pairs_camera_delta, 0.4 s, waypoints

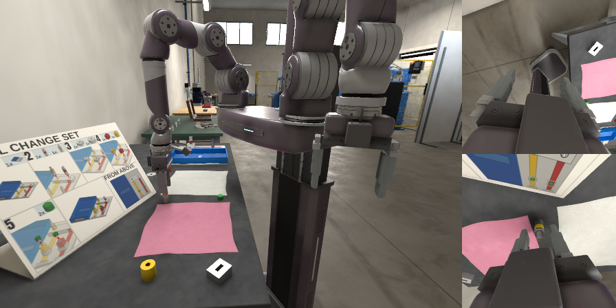R -231 112 781, -1 96 29, -6 -29 95, 45. L 206 54 400, -1 96 28, -93 -11 34, 94. Base. Camera 1236, 1 -96 -29

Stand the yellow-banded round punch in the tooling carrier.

R: position x=+0 y=+13 z=+5 rotation rx=-0.2 ry=+0.0 rz=-0.1 | L: position x=+0 y=+0 z=+0 | base forward=+0 left=+0 turn_left=+0.0
